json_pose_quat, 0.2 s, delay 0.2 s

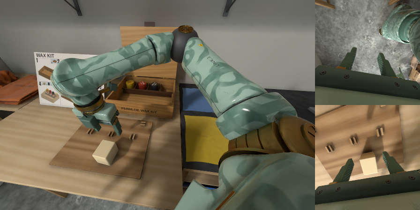R 489 -117 117, 5 -9 -99, -85 -53 1, 75. L 378 240 238, -1 0 -100, -94 -34 1, 54. Base. Head -46 40. Camera 189 -61 441, 53 -55 -64, -72 -70 0
{"right": {"position": [0.489, -0.117, 0.117], "rotation": [0.030, 0.873, -0.486, 0.043], "gripper": 0.075}, "left": {"position": [0.378, 0.240, 0.238], "rotation": [0.000, 0.820, -0.572, -0.004], "gripper": 0.054}, "base": [0.000, 0.000, 0.000], "head": [-0.802, 0.699]}

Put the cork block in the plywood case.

{"right": {"position": [0.469, -0.078, 0.098], "rotation": [0.029, 0.873, -0.485, 0.042]}, "head": [-0.803, 0.702]}
